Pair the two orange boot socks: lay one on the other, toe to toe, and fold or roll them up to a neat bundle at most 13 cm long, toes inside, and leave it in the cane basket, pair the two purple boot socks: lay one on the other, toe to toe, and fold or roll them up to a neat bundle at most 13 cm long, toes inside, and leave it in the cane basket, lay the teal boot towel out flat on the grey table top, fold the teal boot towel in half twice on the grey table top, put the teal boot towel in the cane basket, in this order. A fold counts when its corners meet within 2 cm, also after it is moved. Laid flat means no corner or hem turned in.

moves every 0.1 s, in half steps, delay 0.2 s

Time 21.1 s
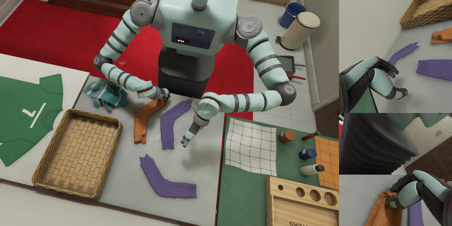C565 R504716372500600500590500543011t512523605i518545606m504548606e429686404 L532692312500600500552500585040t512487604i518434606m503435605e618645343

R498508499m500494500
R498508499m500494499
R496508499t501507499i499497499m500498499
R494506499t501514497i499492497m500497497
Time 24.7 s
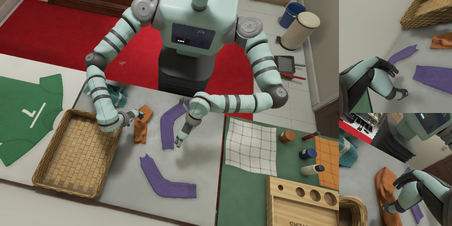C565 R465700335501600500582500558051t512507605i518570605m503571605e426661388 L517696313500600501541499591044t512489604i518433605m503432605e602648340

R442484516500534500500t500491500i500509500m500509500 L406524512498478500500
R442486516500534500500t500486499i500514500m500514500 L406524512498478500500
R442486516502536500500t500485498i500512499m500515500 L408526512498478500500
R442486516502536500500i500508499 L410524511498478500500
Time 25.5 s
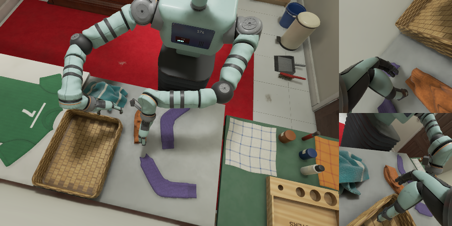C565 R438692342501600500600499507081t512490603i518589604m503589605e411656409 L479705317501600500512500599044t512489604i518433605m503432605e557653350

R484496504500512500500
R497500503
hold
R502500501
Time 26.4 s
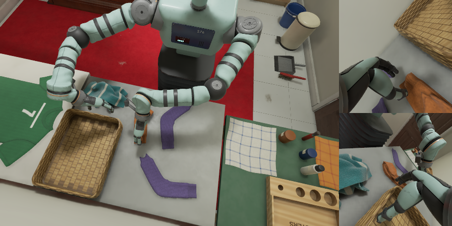C565 R434691343501600500600499497081t512490603i518589604m503589605e409654412 L479705317500600500512500599044t512489604i518433605m503432605e555653351

hold
hold
L502516500500498500500
L501534498
L499544496500498502500
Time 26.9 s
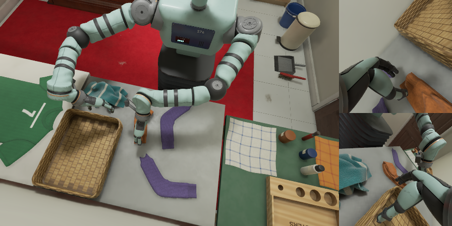C565 R434691343501600500600499497081t512490603i518589604m503589605e409654412 L479706317500600500511500599044t512489604i518433605m503432605e555654351

L500544498
L502534500
L502520501t500497500i500503500m500503500
L503510503500500500500t500495500i500505500m500505500
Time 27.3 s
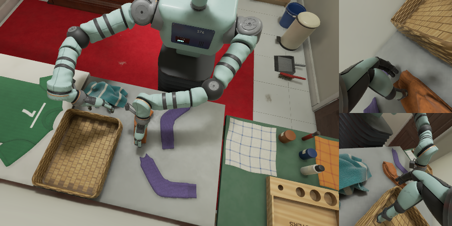C565 R434691343501600500600499497081t512490603i518589604m503589605e409654412 L478715316500600500510500599044t512489604i518433605m503432605e554658354

L503504503i500505500m500505500
L503504503t501495500i500506500m500505500
L503504505i500506500m500505500
L503504505t501496500i500506500m500505500
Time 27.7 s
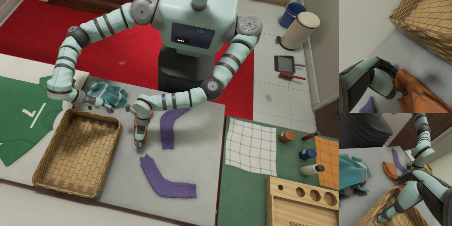C565 R434691343501600500600499497081t512490603i518589604m503589605e409654412 L478716317500600500510500599037t512486604i518437606m503437605e553659354

Lt500496500i500506500m500505500
L501504506t500496500i500506500m500505500
Lt500496500i500506500m500505500
L503504505t501496500i500506500m500505500
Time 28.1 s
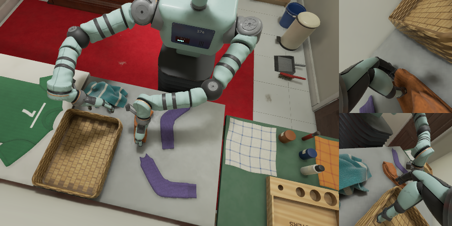C565 R434691343501600500600499497081t512490603i518589604m503589605e409654412 L478716318500600501510499599026t512483604i518445606m503444605e554659354

L503504505t501495500i500506500m500505500
L503506505i500507499m500505500
Lt500495500i500507499m500505500
L503506503t500495500i500506499m500505500
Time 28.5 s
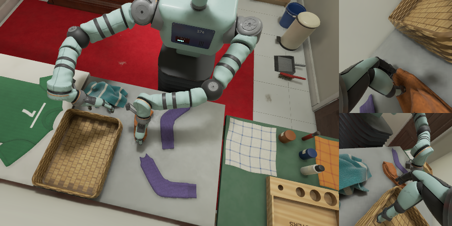C565 R434691343501600500600499497081t512490603i518589604m503589605e409654412 L479716319500600501510499599015t512479604i518452606m503450605e554659354

L503506505t500495500i500505500m500505500
L503506505t500495500i500504499m500505500
L503506503t500494500i500505499m500506500
L503506503t501494500m500506500
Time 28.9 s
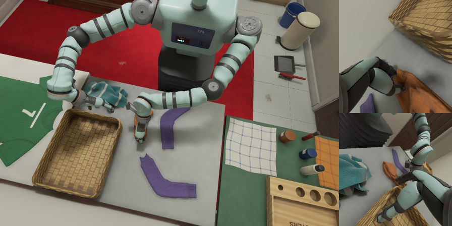C565 R434691343501600500600499497081t512490603i518589604m503589605e409654412 L479716319500600501510499599006t512475605i518457606m503456606e554659353

L503504505t501495499i499502499m500502499
L503490512t502487496i498508496m501505497e502488493
L502472516t502480493i498513494m501508496
L501448522t503477492i498513494m501508496
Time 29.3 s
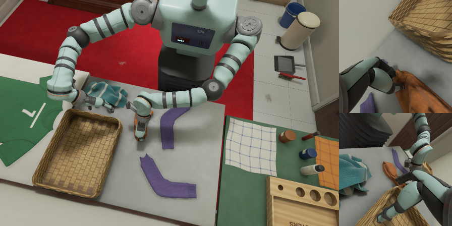C565 R434691343501600500600499497081t512490603i518589604m503589605e409655412 L479716320500600500510500600003t512474605i518459605m503458606e555658353

L499434531500504500500
L500440535500514500500i499512494
L501452539500524500500m499508496
L501464537500530500500
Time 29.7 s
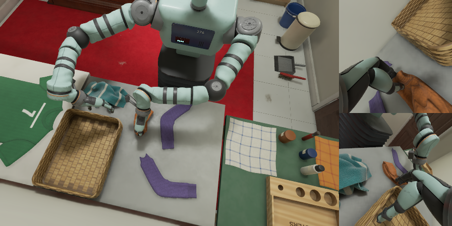C565 R434691343501600500600499497081t512490603i518589604m503589605e409654412 L478704326500600500513500599001t513473605i519461605m505459606e557653350

L500476533502534500500
L500484533502534500500i498514493
L502484533500534500500
L503488536500534500500
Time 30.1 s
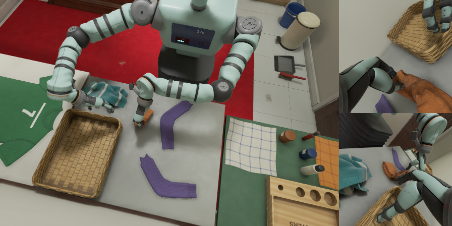C565 R434691343501600500600499497081t512490603i518589604m503589605e409655412 L478697333500600500536500593000t512473605i517459605m502461605e562651347

L505494540500532500500
L509512547502526500500e517504494
L514530550502520500500
L517540545
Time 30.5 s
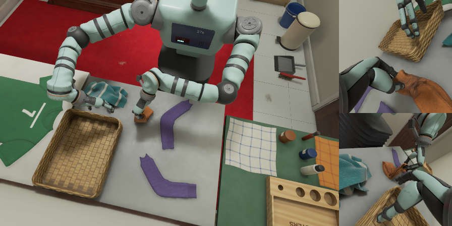C565 R434691343501600500600499497081t512490603i518589604m503589605e409655412 L478695341500600500558500582000t513473605i519460605m502462605e566651345

L518544539500504500500
L516538533
L512528524i497513494
L507516511t501487495i498503498m501498499
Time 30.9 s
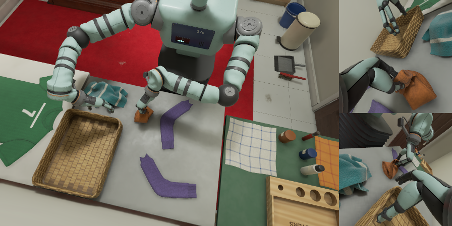C565 R434691343501600500600499497081t512490603i518589604m503589605e409655412 L482703351500600500563500577000t513472605i519460605m502462605e568657346

Lt500506499i501482502m500482501
L500500498t499518500i500474501m500473502
Lt500523500i499476499m500475500
L500500498t500516500i499483498m501486499
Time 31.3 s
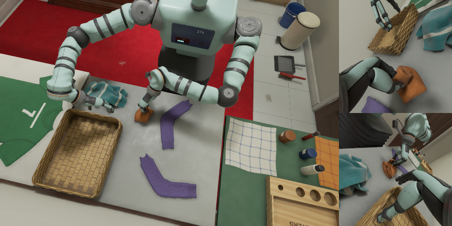C565 R434691343501600500600499497081t512490603i518589604m503589605e409655412 L482706353500600500563500577009t513473604i518451606m502452606e568658346

L500502498i499492499m501491499
L500502498t500502500
hold
L506508507
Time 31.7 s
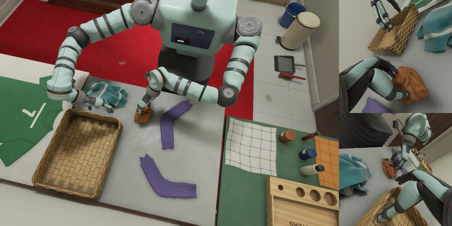C565 R434691343501600500600499497081t512490603i518589604m503589605e409655412 L482706352500600500563500577049t513492604i518430605m503431605e568658346

L512514518
L520514532
L528510547
L533504554
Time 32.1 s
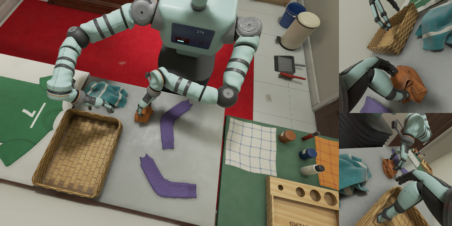C565 R434691343501600500600499497081t512490603i518589604m503589605e409655412 L484708355500600500563500577051t513492604i517429605m503429606e569659346

L531494552
L523460536
R507502502 L517430510500498500500
R526504506500508500500 L526430473500494500500
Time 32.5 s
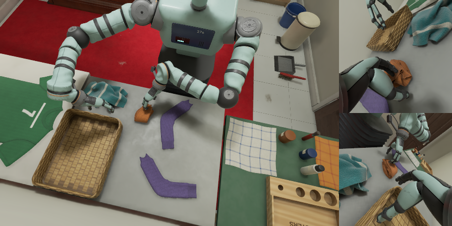C565 R434691343501600500600499497081t512490603i518589604m503589605e409655412 L490705365500600500563500577051t513492605i517429605m503429606e570659346

R550506511500516500500 L539444441502490500500
R576508515500524502500 L548464425502486500500
R594510516500530502500 L552482418500484500500
R603512519500530500500 L554490415498484499500
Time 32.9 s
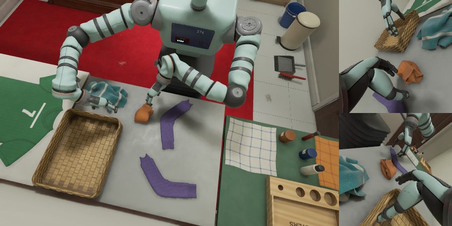C565 R442692344500600500599500489081t512490603i518589604m503589605e408656415 L496693357500600501559500581051t513492605i517429605m503429606e579650341

R603514519500530498500 L554490415500486498500
R603514519500532498500 L552490416500486500500
R601512519500532498500 L554490415498484500500
R584510517500526498500e512522483 L554490415498484500500
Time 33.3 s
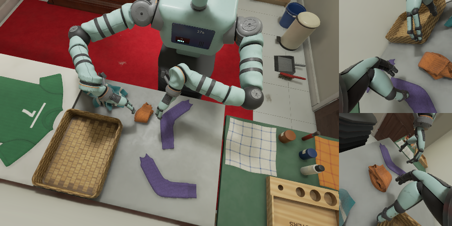C565 R466695348499600500593501463081t512490603i518589604m503589605e408659417 L509689335500600501548499588051t513492605i517429605m503429606e593648339

R563508514500518500500 L550490418500486500500
R535504508500510500500 L543492432500488500500
L532494451498490500500
R500502502 L517498475
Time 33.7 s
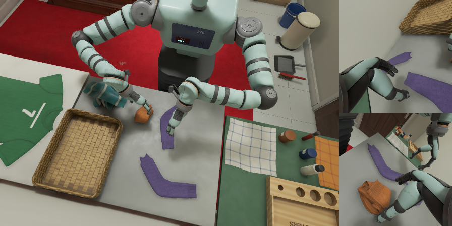C565 R480696350499600500587501450081t512490603i518589604m503589605e411662413 L518687319500600501539499592051t513492605i517429605m503429606e603647340

L504500493
hold
hold
hold
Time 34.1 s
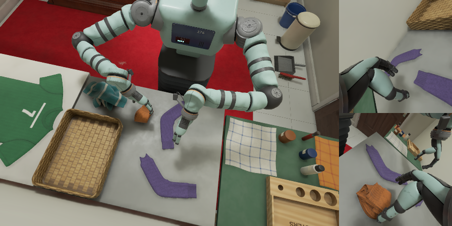C565 R480696350500600500587500450081t512490603i518589604m503589605e411662413 L521687314500600500536500593051t513492605i517429605m503429606e605647340

hold
R500502502
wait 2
R500518500500502500500
R498538499498504500500
R498554499498504500500 L499502502
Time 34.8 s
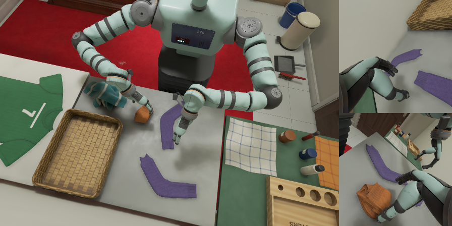C565 R480698350500600500586500449081t512490603i518589604m503589605e411663414 L521687314500600500536500593051t513492605i517429605m503429606e605647340

R500562498500504500500
R500560498
R500550500 L502500501
R500538502498502500500
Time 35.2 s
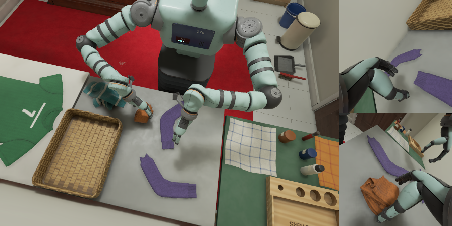C565 R479711349500600500585500447081t512490603i518589604m503589605e413670416 L521687314500600500536500593051t513492605i517429605m503429606e605647340

R501528504
R502514501
hold
hold
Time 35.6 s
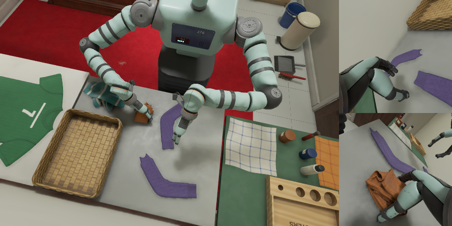C565 R479716350500600500584500446081t512490603i518589604m503589605e414674418 L521687314500600500536500593051t513492605i517429605m503429606e605647340

Rt500508501i500497501m500497500
Rt500513501i500492501m500491500
Rt500516501i500489501m500488500
R500502502t500514500i500488500m500488500
Rt500513500i500489500m500488500
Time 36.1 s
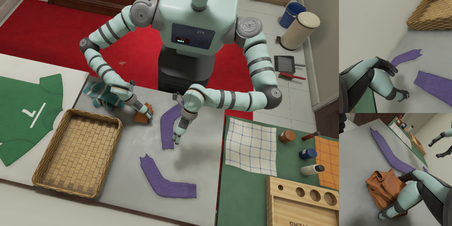C565 R479716349500600499584500446072t513499604i518583606m503584605e414674417 L521687314500600500536500593051t513492605i517429605m503429606e605647340

Rt500513500i500489500m500488500
Rt500507500i500489500m500488500
Rt500505500i500489500m500489500
Rt500503500i500495500m500495500
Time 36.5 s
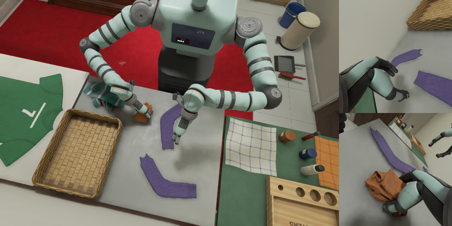C565 R479716349500600499584500446042t512514604i518569606m503569605e414674418 L521687314500600500536500593051t513492605i517429605m503429606e605647340

Ri500496500m500496500
Rt500501500i500497500m500499500
Rt501509498i500492498m500496499
Rt502516496i500487497m500493498
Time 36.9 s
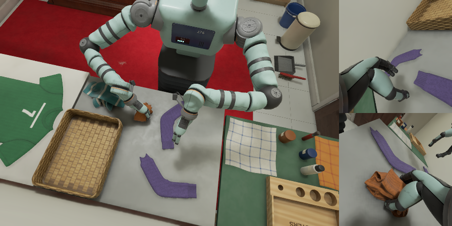C565 R479716350500600499584500446031t512517604i518561606m504561605e414674418 L521687314500600500536500593051t513492605i517429605m503429606e605647340

Rt502517496i500488497m500493498
Rt501509498i500493499m500495499
Rt500502500i500498500m500498500
Rt500499501m500499501
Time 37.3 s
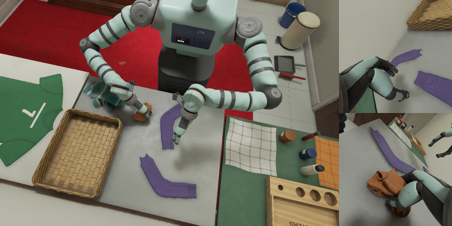C565 R479716349500600499584500446012t513528602i518552604m504554604e414674418 L521687314500600500536500593051t513492605i517429605m503429606e605647340

Rt500499501i499499500
R500498502t500499501
R500478502t500499500
R500456502t500499500i500499500
R502432501
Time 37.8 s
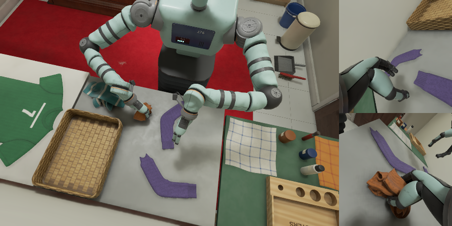C565 R479714350500600499584500446015t513525604i517552605m504554605e413673417 L521687314500600500536500593051t513492605i517429605m503429606e605647340

R502418501t500499500e488454482
R502426501i500500501e492460485
R500444502
R500470502
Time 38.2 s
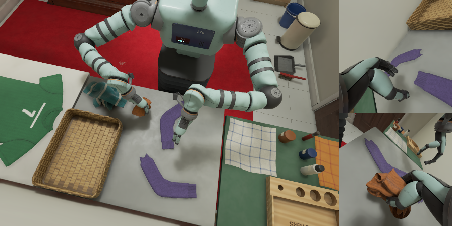C565 R479698350500600499584500446017t513523604i517552605m504554605e411664414 L521687314500600500536500593051t513492605i517429605m503429606e605647340

hold
hold
hold
hold
hold
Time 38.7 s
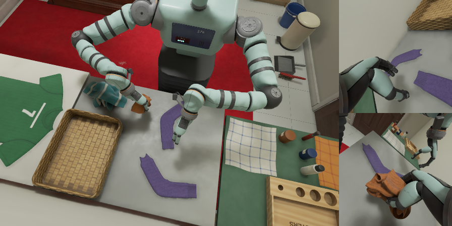C565 R479694350500600499584500446017t513523604i517552606m504554605e410661414 L521687314500600500536500593051t513492605i517429605m503429606e605647340

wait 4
R486494491500508500500
R466486479500518500500
R449482469500528500500
R437478462500536500500
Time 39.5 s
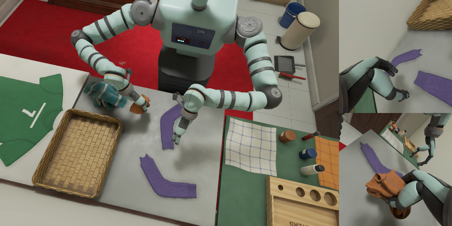C565 R475693347500600500581500441017t513523604i517552606m504554605e409659415 L521687314500600500536500593051t513492605i517429605m503429606e605647340

R431476461500538500500
R430478463500538500500
R427484468500538500500
R424488473500538500500
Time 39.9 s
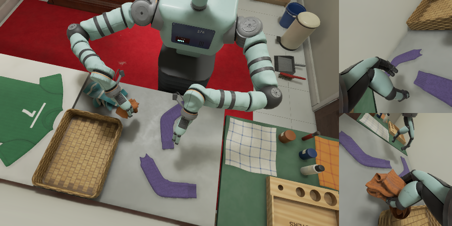C565 R460688339501600500561500421017t513523604i517552606m504554605e407654418 L521687314500600500536500593051t513492605i517429605m503429606e605647340

R423494477500538502500
R420498482500538502500
R418502485499538502500
R419504487499538502500
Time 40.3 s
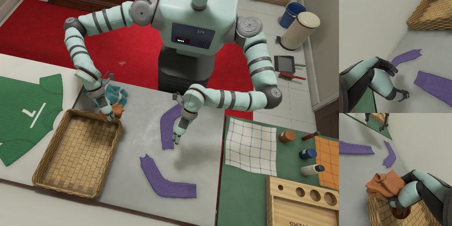C565 R443686333501600501536501407017t513523604i517552606m504554605e405649421 L521687314500600500536500593051t513492605i517429605m503429606e605647340

R417502487500538500500
R419504487500538500500
R419506487499538502500
R419512487499536502500
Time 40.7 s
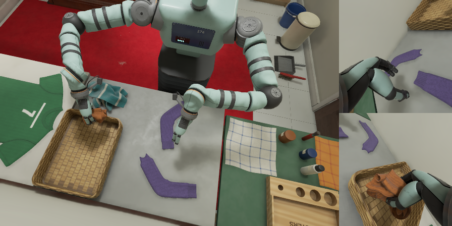C565 R422687329501600500504500400017t513523604i517552606m504554605e404647424 L521687314500600500536500593051t513492605i517429605m503429606e605647340

R432532490500532502500
R447554492500526502500
R468566495500516502500
R489568498
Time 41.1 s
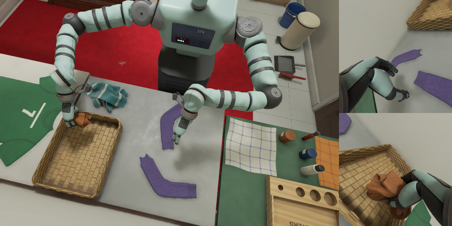C565 R407695327501600501482501402017t513523604i517552606m504554605e405650424 L521687314500600500536500593051t513492605i517429605m503429606e605647340

R500568502
R502566501
R502556501
R504540501t500499501m500500501
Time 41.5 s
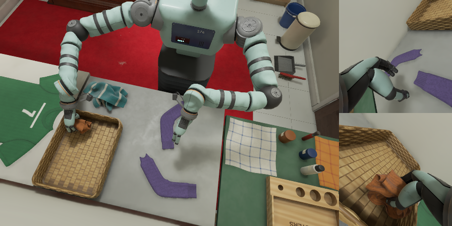C565 R406710327501600501481501402017t513523604i517552606m504554605e406657423 L521687314500600500536500593051t513492605i517429605m503429606e605647340

Rt500494502i500507501m500507502
Rt500483502i501519501m500517502
R502498501t500478500i500526500m500525500
R502498501t500481499i500521499m500519499
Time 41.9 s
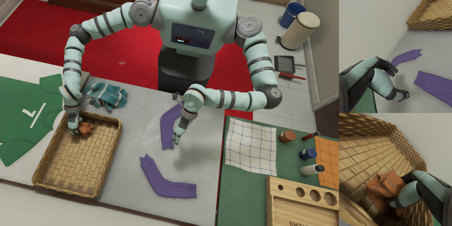C565 R406713327500600501481501402039t513513606i518564607m503565607e407660423 L521687314500600500536500593051t513492605i517429605m503429606e605647340

R502496501m500512498
R502492501i500504499 L502502500t500496500i500503500m500503500
R500476502 L506506490500498500500t500494500i500505500m500505500
R500458502 L511510479i500505500m500505500
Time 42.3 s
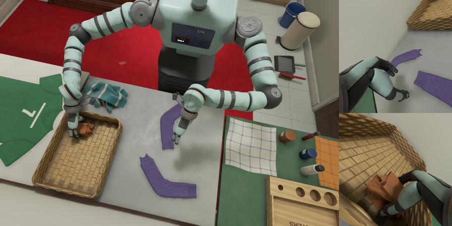C565 R407712327500600501481501402069t512498605i518580606m503580605e407659423 L521687314500600500536500593048t513491605i517431605m503431606e605647340

R502448501 L515514468500496500500t500499500i500502500m500502500
R502446501t500502500i500498500m500497501 L519518458500496500500t500495500i500503500m500502500
R500446502t500507500i500493500m500491501 L520518454500496500500t500499500m500502500
R506446499t500511500i500489500m500488500 L520518454500494500500t500496500i500503500m500503500
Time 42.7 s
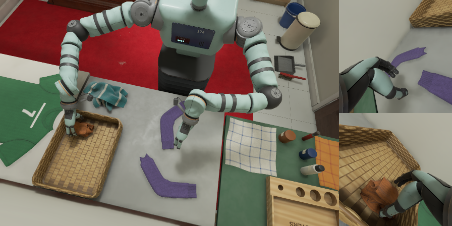C565 R406702327500600500481500402069t512498605i518580606m503580605e406654423 L524690307500600501534499594040t513487605i517434605m503434606e606649341

R522440491500496500500t500510500i500489500m500488500 L520520454498494500500t500489498i500508499m500506499
R544442479500490500500t500510500i500489500m500489500 L520520454498496500500t499500500i501500500m500501500
R568466465500484500500t500509500i500496500m500495500 L520518454500496500500t500502500i500498500
R584494457500480500500t500503500i500496500m500496500 L518518455498494500500
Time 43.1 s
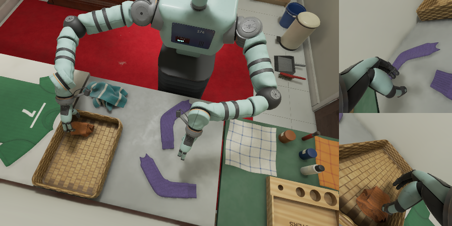C565 R413688323500600500486500401042t513511605i518566606m503565606e406649420 L528694295500600501530499595030t513481604i518439605m503438605e606651341

R588506454498478500500t500503500 L518518455498494500500
R590508456498478500500i500497499 L520518454500494500500
R592506455500480500500t501508499i500493499m500497499 L520518454t500501500
R592506455500480498500t500501500i500499500m500500499 L518518455498496500500
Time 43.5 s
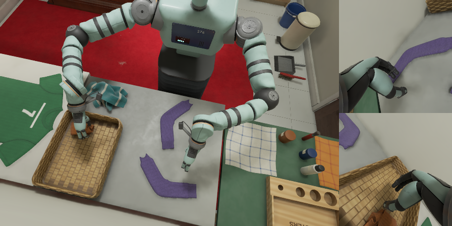C565 R432689313500600500502500400035t513515605i518562605m504562606e411654408 L532698284500600501526499597035t513484604i517436605m503437606e605653341

R590508456500478498500m500501500 L518518455498494500500
R588508456500478500500i500503500 L518518455498494500500
R588508456498478500500t500499500 L518518455498496500500
R590510456498478500500i500501500 L520518454498496499500
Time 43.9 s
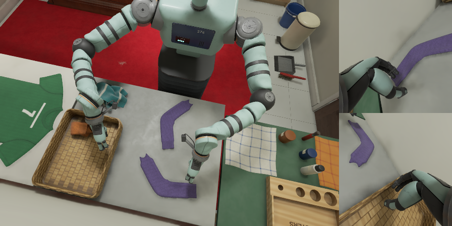C565 R452691302500600501518501402034t513516605i518562605m503563605e420657394 L535702273500600501522499597036t513485604i517436605m503437606e601654341

R589516460498474500500 L518518455498494499500
R586524465498472499500 L518518457498494500500
R580532473500468498500 L514514466
R573540480500466500500 L510510475500498500500
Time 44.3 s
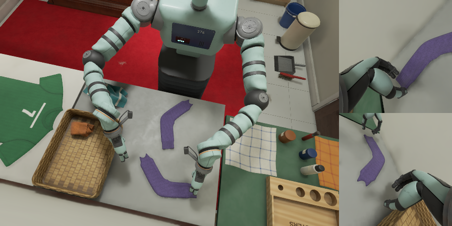C565 R469694294500600500535500406034t513516605i518563605m503563605e432660382 L539705264500600500519500598036t513485604i517436605m503437606e595655341

R569544486498466500500 L505504486
R560544492498466500500 L501502498
R548536495498472499500
R536526496498480499500
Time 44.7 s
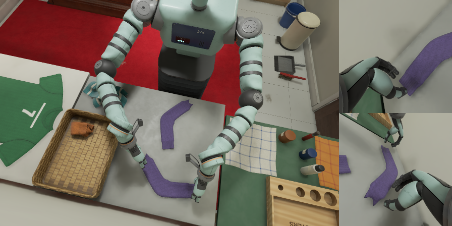C565 R484703290500600501559501419034t513516605i518563605m503563605e444664376 L540707260500600501518499598036t513485604i517436605m503437606e591655341

R520516497500490500500 L501500504
R506506501
hold
hold
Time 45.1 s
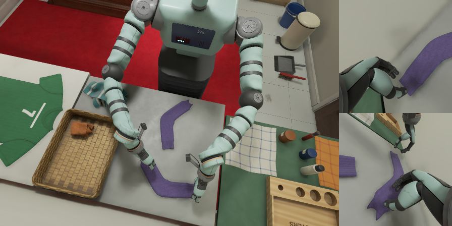C565 R489707289500600500566500425034t513516605i518563605m503563605e449666374 L540707260500600500518499598036t513485604i517436605m503437606e591655341

hold
hold
R499498502
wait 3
R499516502 L498516500498500500500
